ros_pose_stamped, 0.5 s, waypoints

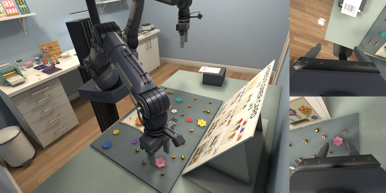R 513 -554 49, 0 0 -100, -42 -91 0, 60. L 469 161 228, 0 0 -100, 0 -100 0, 110. Base. Camera 653 -888 522, -37 76 -53, 92 36 -13
right_pose: {position: {x: 0.5128, y: -0.5544, z: 0.0486}, orientation: {x: -0.977, y: 0.212, z: 0.001, w: 0.002}}
right_gripper: {position: 0.0597}
left_pose: {position: {x: 0.4690, y: 0.1613, z: 0.2282}, orientation: {x: -1.000, y: 0.000, z: 0.001, w: 0.001}}
left_gripper: {position: 0.1100}
base: {forward: 0.0000, left: 0.0000, turn_left: 0.000}

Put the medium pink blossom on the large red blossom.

right_pose: {position: {x: 0.5127, y: -0.5546, z: 0.0241}, orientation: {x: -0.978, y: 0.208, z: 0.001, w: 0.002}}
right_gripper: {position: 0.0451}
left_pose: {position: {x: 0.4690, y: 0.1614, z: 0.2281}, orientation: {x: -1.000, y: 0.000, z: -0.001, w: 0.000}}
base: {forward: 0.0002, left: -0.0002, turn_left: 0.000}
